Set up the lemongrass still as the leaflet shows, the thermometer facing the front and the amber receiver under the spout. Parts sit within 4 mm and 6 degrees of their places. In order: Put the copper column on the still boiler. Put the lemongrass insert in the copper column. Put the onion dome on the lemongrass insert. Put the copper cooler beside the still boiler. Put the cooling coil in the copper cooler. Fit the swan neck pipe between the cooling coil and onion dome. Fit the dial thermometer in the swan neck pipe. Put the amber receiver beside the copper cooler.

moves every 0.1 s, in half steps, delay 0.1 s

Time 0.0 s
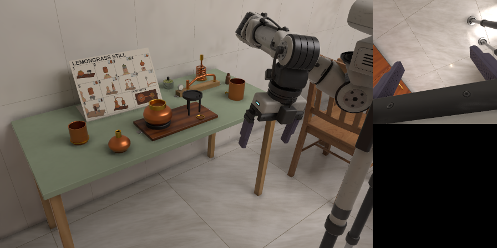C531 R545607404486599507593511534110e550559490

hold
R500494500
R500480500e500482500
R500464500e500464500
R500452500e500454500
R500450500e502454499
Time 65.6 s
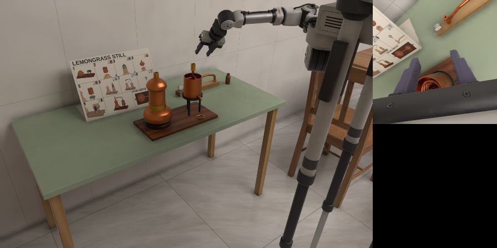C531 R518623619461579547592528528051e632572593

R517540556488530515500
R516540557489532517500
R514542555489532517500
R513544553488530515500
R512544552488530515500e496532501
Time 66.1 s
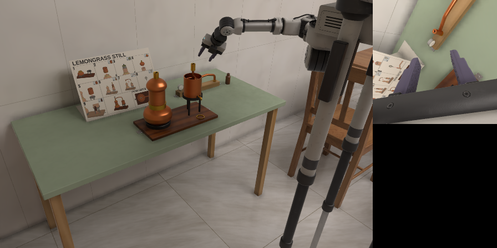C531 R523633634464579549590543498051e634583593

R511544553488532515500e493536500
R510546551488532515500e490540499
R510548551488530515500e486540500
R507548551488530515500
R507548551488532515500
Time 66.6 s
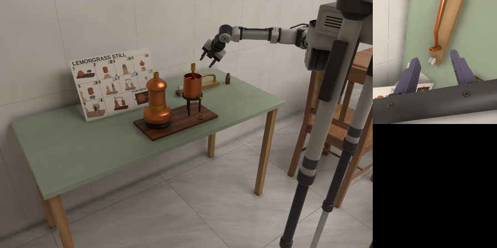C531 R525645648467580550579553468051e632593593

R505546552488532515500
R504548550488532515500
R503546546490528514500
R502540539492524513500
R501526528494518509500
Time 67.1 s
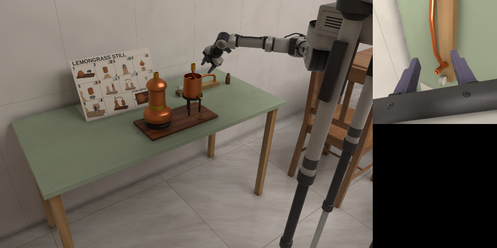C531 R527658661470582550558557442051e625604593

R500512512
R499500503
hold
hold
hold
R494516509500500500484
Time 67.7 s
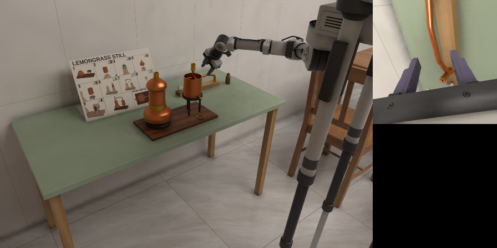C531 R527661665471582550551557436051e623606592

R487534520
R484546527
R483546528e460514497
R486542526e463508498
R486538523
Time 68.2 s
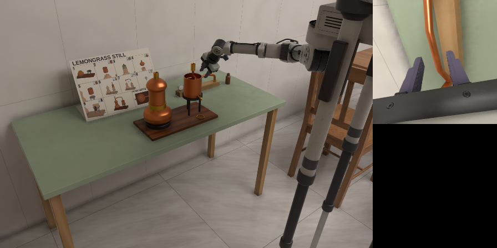C531 R524670670471582549552557436034e616609592

R489534519
R489528517
R495514510
R498504504
hold
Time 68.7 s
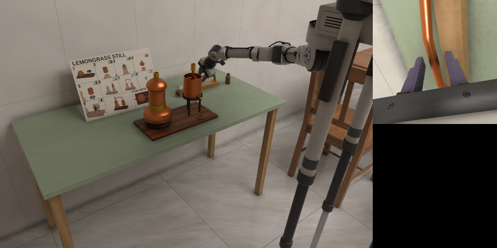C531 R521677675471582550552557436035e608612591

hold
R500500500500500500466
hold
hold
hold
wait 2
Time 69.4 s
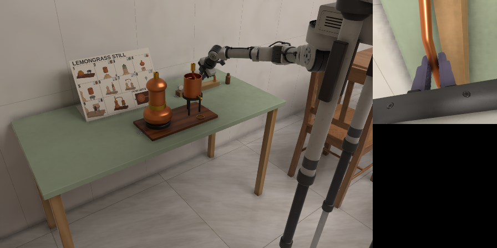C531 R521677675471582550552557436013e608612591

R500498500
R500482500
R500462500
R501442497
R499430496
R496416486e519458511
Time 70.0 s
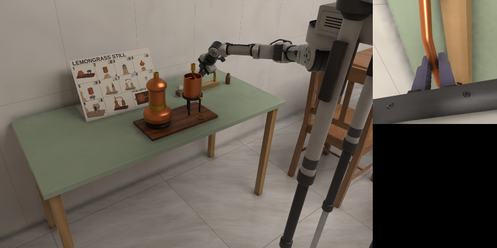C531 R521671675471582550552557436013e609609592

R491402475e522450512
R488398460e521454510
R481404445e517456508
R477414432e518458505
R475424421
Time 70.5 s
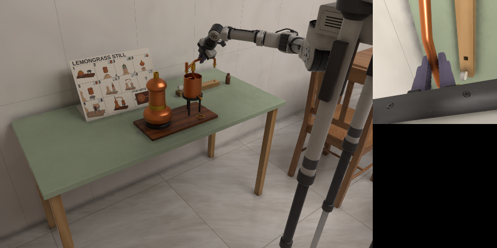C531 R518646666471582550551557436013e615597594

R472432413
R470438410
R468444407
R465448403e482468502
R466450400e479464501
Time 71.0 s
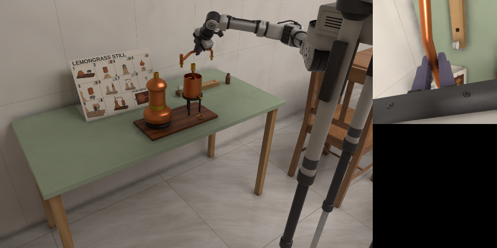C531 R511629644471582550551557436013e616590595

R466450400
R466448405
R465446406
R467446409
R470446417e458464494
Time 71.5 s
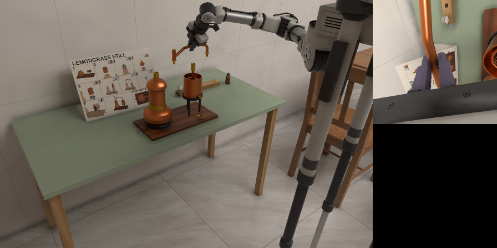C531 R502615618471582550551557436013e609581595

R475458433e462468494
R483470452
R492486474
hold
R500498500
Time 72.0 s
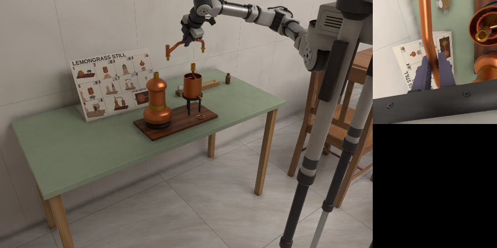C531 R497605603471582550551557436013e600575594

hold
R498500497
R488500482
R478500462
R468502444
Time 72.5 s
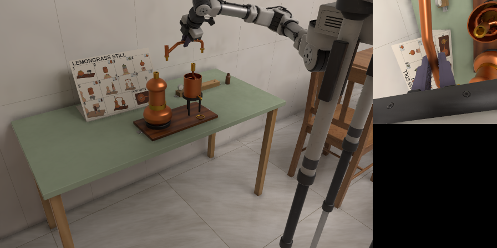C531 R495605600471582550551557436013e599575594

R463504433
R463508433e444494484
R466512441e451492484
R475518459
R486520475
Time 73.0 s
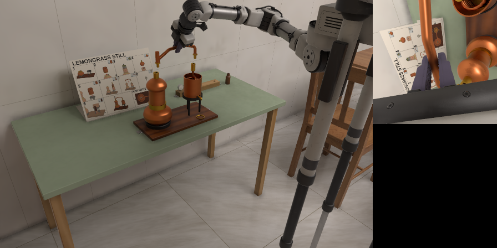C531 R486607584471582550551557436013e587574590

R495518489
R498514497
R500512500
R500512500
R500514500
